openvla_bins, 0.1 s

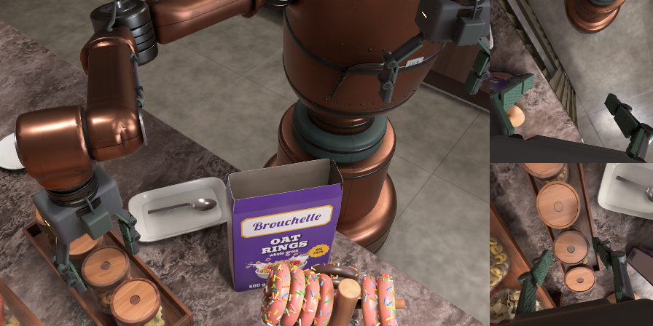R -220 156 754, 0 68 73, 72 -51 47, 86. L 306 -115 806, 0 68 73, 99 -11 10, 138. Camera 783, 0 -68 -73

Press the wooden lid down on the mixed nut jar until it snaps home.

128 127 127 128 128 128 159 128 128 128 128 128 128 255
